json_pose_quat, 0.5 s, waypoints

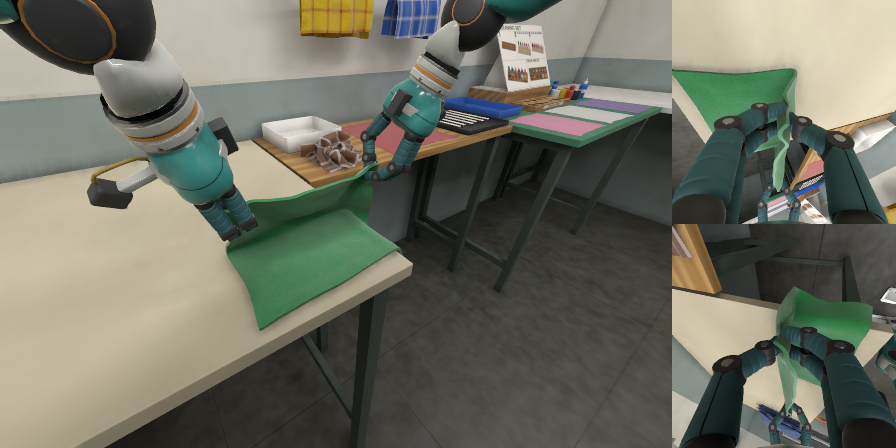R 513 -337 875, 33 31 -89, -93 -6 -37, 0, tips 0 -6 143, 12 6 144, -12 6 145. L 499 -101 872, 37 -28 -89, 93 6 36, 0, tips 0 5 143, 12 -6 144, -12 -6 145. Base. Head -33 34. Camera 182 -48 1062, 69 -45 -56, -55 -84 0
{"right": {"position": [0.513, -0.337, 0.875], "rotation": [0.233, -0.727, 0.646, -0.022], "gripper": 0.000, "thumb": [0.000, -0.006, 0.143], "index": [0.012, 0.006, 0.144], "middle": [-0.012, 0.006, 0.145]}, "left": {"position": [0.499, -0.101, 0.872], "rotation": [0.236, 0.685, 0.688, 0.029], "gripper": 0.000, "thumb": [0.000, 0.005, 0.143], "index": [0.012, -0.006, 0.144], "middle": [-0.012, -0.006, 0.145]}, "base": [0.000, 0.000, 0.000], "head": [-0.579, 0.599]}

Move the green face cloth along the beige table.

{"right": {"position": [0.479, -0.336, 0.848], "rotation": [0.318, -0.724, 0.604, -0.102], "thumb": [0.000, 0.016, 0.129], "index": [0.012, -0.010, 0.135], "middle": [-0.012, -0.012, 0.135]}, "left": {"position": [0.458, -0.099, 0.843], "rotation": [0.307, 0.672, 0.663, 0.121], "thumb": [0.000, -0.016, 0.130], "index": [0.012, 0.011, 0.136], "middle": [-0.012, 0.013, 0.135]}, "head": [-0.576, 0.598]}
